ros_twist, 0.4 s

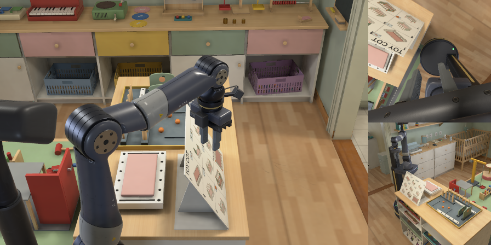R 153 -367 452, 0 0 -100, -95 -31 0, 34. Base. Camera -674 96 1196, 74 -34 -58, -44 -90 -2

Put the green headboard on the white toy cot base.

twist: {linear: {x: 0.000, y: 0.001, z: 0.000}, angular: {x: 0.00, y: 0.00, z: 0.00}}
gripper: {position: 0.034}
cmd_vel: {linear: {x: -0.087, y: -0.094}, angular: {z: 0.183}}
